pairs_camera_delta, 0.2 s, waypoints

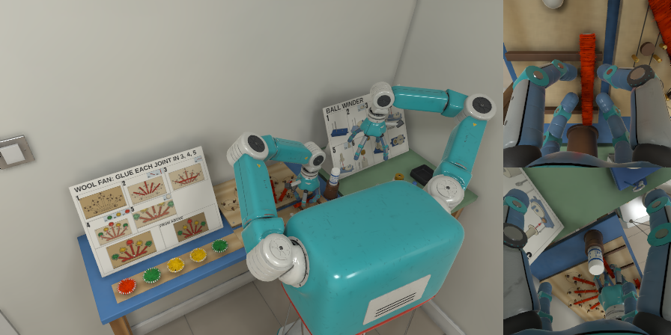R 414 -69 1344, -2 76 65, -70 45 -55, 126, tips 0 -73 123, 72 0 123, 0 72 123, -72 0 123. L 199 119 1407, -3 76 65, -97 -19 18, 32, tips 0 23 124, 22 0 123, 0 -23 123, -23 0 124. Base. Camera 1834, 2 -76 -65

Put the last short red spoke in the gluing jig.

R: position x=+0 y=+0 z=+0 | L: position x=+1 y=+6 z=+9 rotation rx=+0.3 ry=+0.8 rz=-0.2 grip=+1 thumb thumb_x=+0 thumb_y=-1 thumb_z=+0 index index_x=+0 index_y=+0 index_z=+0 middle middle_x=+0 middle_y=+0 middle_z=+0 ring ring_x=+0 ring_y=+0 ring_z=+0 | base forward=+0 left=+0 turn_left=+0.0
